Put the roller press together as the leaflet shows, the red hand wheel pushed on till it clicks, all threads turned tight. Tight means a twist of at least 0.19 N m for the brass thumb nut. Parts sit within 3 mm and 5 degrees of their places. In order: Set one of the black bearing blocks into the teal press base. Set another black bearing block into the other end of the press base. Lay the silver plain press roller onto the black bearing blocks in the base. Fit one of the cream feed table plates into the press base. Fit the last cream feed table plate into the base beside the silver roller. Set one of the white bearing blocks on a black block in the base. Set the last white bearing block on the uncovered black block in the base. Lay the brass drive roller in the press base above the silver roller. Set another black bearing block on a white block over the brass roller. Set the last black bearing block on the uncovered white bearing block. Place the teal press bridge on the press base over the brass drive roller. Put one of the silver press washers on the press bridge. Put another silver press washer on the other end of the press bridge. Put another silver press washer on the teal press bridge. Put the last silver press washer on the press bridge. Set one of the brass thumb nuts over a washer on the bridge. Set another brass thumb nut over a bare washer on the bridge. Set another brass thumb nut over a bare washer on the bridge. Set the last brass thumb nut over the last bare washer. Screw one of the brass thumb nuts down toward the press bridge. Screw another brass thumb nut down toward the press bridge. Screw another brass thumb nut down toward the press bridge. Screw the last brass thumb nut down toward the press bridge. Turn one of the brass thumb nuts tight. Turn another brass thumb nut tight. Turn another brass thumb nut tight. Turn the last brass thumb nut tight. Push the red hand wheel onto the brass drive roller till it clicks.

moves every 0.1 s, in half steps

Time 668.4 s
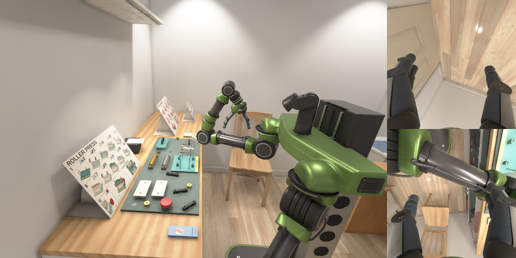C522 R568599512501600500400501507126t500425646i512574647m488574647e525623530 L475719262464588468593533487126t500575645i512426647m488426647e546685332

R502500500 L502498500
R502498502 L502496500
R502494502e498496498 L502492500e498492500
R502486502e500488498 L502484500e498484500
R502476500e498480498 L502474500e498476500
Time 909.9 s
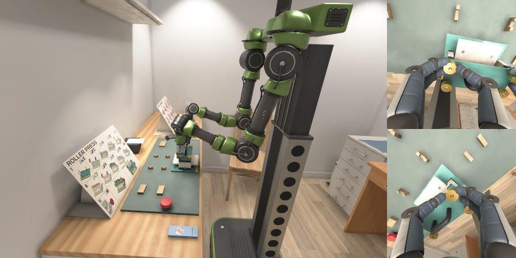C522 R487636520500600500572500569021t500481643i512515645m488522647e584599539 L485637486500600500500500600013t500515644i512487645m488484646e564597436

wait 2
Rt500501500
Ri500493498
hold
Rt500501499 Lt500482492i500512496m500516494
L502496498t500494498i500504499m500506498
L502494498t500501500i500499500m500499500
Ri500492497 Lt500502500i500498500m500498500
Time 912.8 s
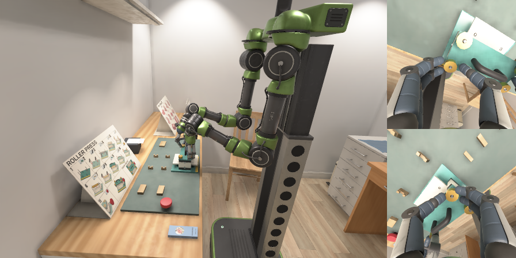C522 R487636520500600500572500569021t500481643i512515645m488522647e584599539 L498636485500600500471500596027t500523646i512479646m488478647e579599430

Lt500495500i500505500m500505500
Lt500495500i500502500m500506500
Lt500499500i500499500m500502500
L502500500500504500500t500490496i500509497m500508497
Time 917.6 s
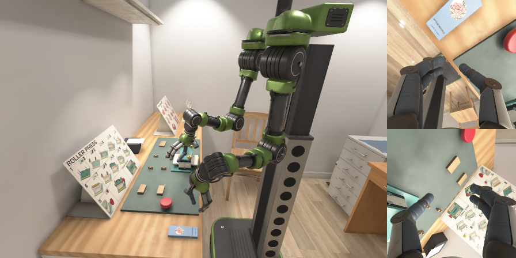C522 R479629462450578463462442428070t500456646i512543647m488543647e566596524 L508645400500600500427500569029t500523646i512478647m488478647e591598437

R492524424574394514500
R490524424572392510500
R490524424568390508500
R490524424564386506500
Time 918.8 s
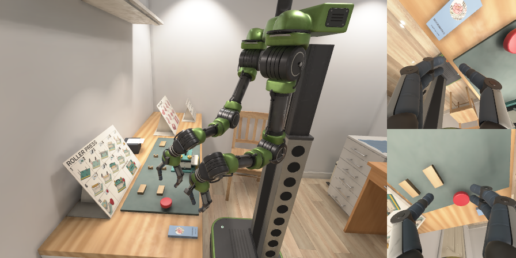C522 R475640431491599491593505465070t500456646i512543647m488543647e551581497 L508645400500600500427500569029t500523646i512478647m488478647e592598437

R495510462514438494500
R495512462514438494500
R495512462514434494500
R495518452512416494500
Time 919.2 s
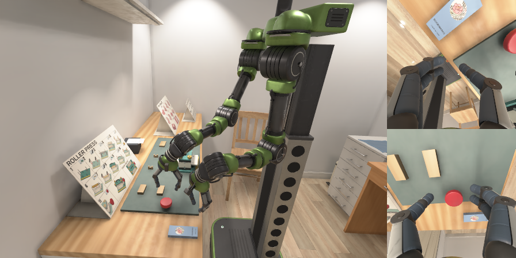C522 R474643425497600498600503499070t500456646i512543647m488543647e548577493 L508645400500600500427500569029t500523646i512478647m488478647e592598437

R492524442510400494500
R490528442506400498500
R490526448500412500500
R495518466498440502500
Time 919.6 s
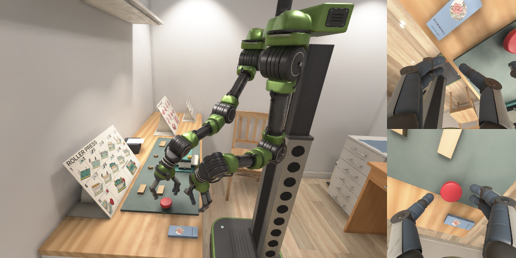C522 R472647416500600501587499549070t500456646i512543647m488543647e543571488 L508645399500600500427500569029t500523646i512478647m488478647e592598437

R497508482
hold
R502498500498496500500
R502498502
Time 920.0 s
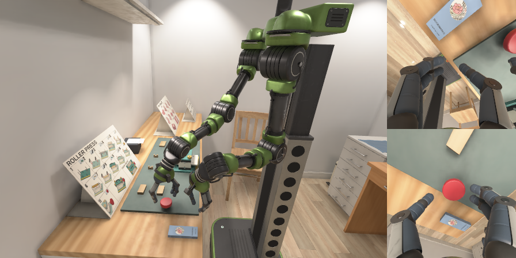C522 R472648414500600500582500557070t500456646i512543647m488543647e541570488 L508645400500600500427500569029t500523646i512478647m488478647e592598437

hold
hold
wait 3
R504498504 L502498504
hold
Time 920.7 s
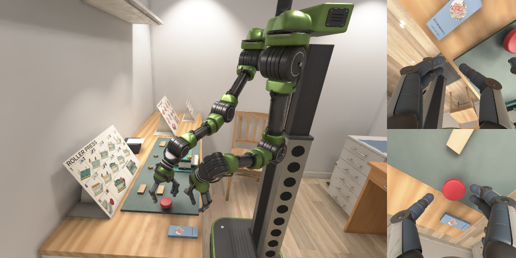C522 R472648414500600500582500557070t500456646i512543647m488543647e541570488 L508645400500600500427500569029t500523646i512478647m488478647e592598437

hold
hold
R506514502
R510532502
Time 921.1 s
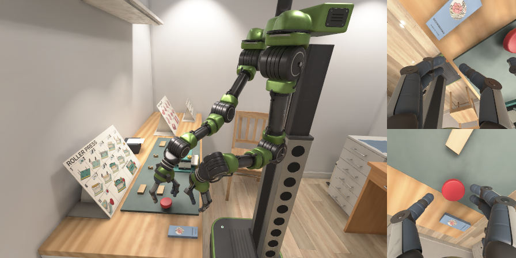C522 R472648415500600500582500557070t500456646i512543647m488543647e541570488 L508645400500600500427500569029t500523646i512478647m488478647e592598437

R510542502500498500500
R508540502
R506528502
Rt500504500i500496500m500496500
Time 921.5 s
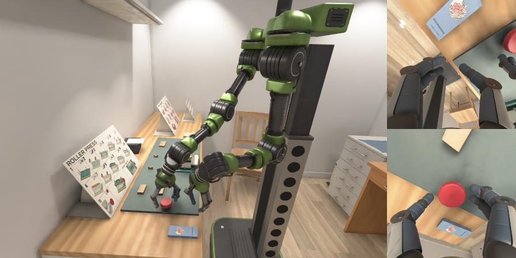C522 R473655414500600500582500557070t500456646i512543647m488543647e540567486 L508645400500600500427500569029t500523646i512478647m488478647e592598437

R502506502t500512500i500488500m500488500
Ri500488500
Rt500512500i500488500m500488500
R502500502t500503499i500498499m500497499
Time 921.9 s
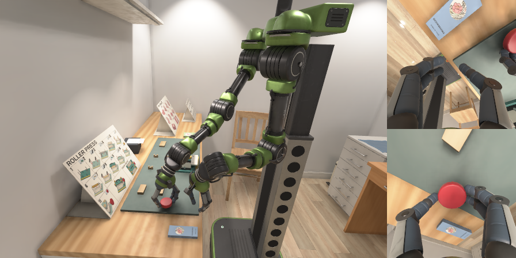C522 R473656414500600500582500557048t500467646i512532647m488532647e540566485 L508645400500600500427500569029t500523646i512478647m488478647e592598437

Rt500512497i500492498m500492498
Rt500522493i500484496m500484496
Rt500528490i500479495m500478494
R502494504500502500500
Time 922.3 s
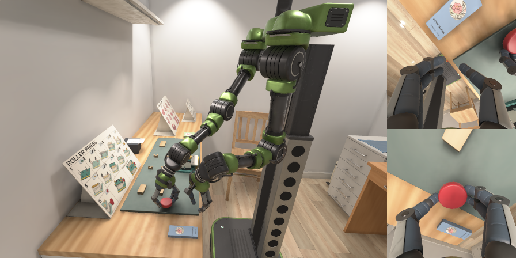C522 R473656414500600500582500557045t500470645i512531646m488532646e539566485 L508645400500600500427500569029t500523646i512478647m488478647e592598437

R504476514496508500500t500527490i500477494m500476493
R505454528492516500500t500526491
R510444556482532499500
R512442584472548499500
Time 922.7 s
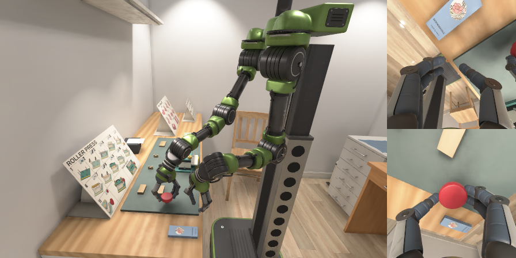C522 R473651417500600496586502551045t500470644i512531646m488532646e544574492 L508645400500600500427500569029t500523646i512478647m488478647e592598437

R517446610464564495500
R518446628458574489500
R520446637453580483500
R520448643451582477500
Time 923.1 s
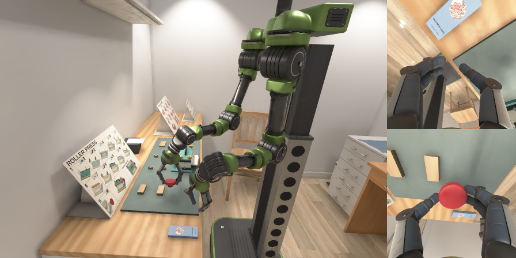C522 R476642437499596472599504511045t500470644i512531646m488532646e556589511 L508645400500600500427500569029t500523646i512478647m488478647e592598437

R518448644449582473500
R518448644449580467500
R518448644449578461500
R518450644449574455500
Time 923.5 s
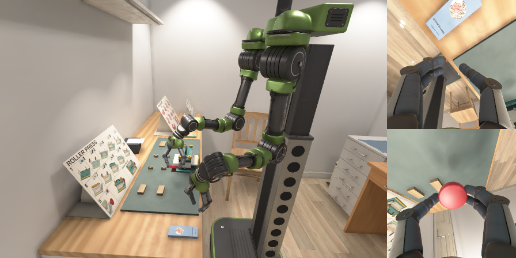C522 R479634458497585448594484470045t500470644i512531646m488532646e567596527 L508645400500600500427500569029t500523646i512478647m488478647e592598437

R518452644449572451500
R518454644448568445500
R518460646448564439500
R518468648446562436500
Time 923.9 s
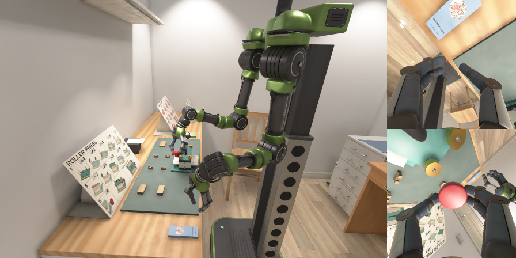C522 R482627480496568427568448448045t500470644i512531646m488532646e575598536 L508645400500600500427500569029t500523646i512478647m488478647e592598437

R518474648446558432500
R518480650444552428500
R518482650444546424500
R518486650444540420500
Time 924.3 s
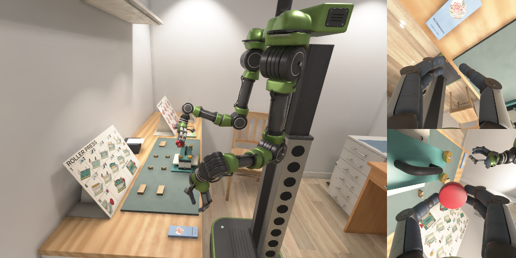C522 R484623502495545411527415455045t500470644i512531646m488532646e577599540 L508645400500600500427500569029t500523646i512478647m488478647e592598437

R518490648442538422500
R520500645438536432500
R520524637438534442500
R518556624445530452500
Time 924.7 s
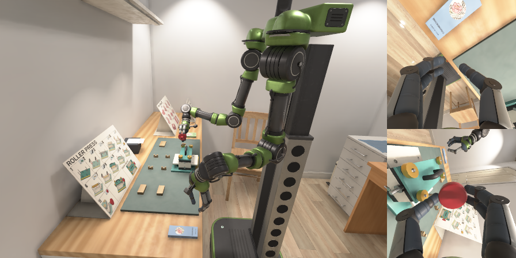C522 R487624524488517402486402484045t500470644i512531646m488532646e572598544 L508645400500600500427500569029t500523646i512478647m488478647e592598437

R515588604455520455500
R510612584465508455500
R506616562477494455500
R503602544485484454500
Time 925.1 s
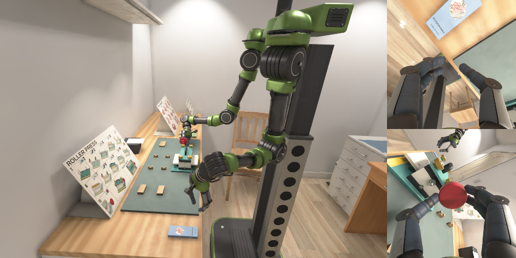C522 R488640537486501401463407504045t500470644i512531646m488532646e563595552 L508645400500600500427500569029t500523646i512478647m488478647e592598437

R505574526493480462500
hold
R506518504
hold
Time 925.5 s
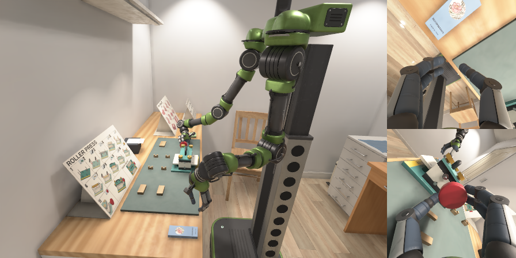C522 R488647539493499400451413504045t500470644i512531646m488532646e550590560 L508645400500600500427500569029t500523646i512478647m488478647e592598437

hold
hold
hold
hold
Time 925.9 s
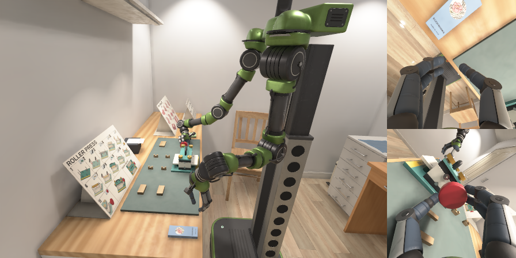C522 R489647539494500400450413503045t500470644i512531646m488532646e549589560 L508645400500600500427500569029t500523646i512478647m488478647e592598437

hold
hold
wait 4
R500498496
hold
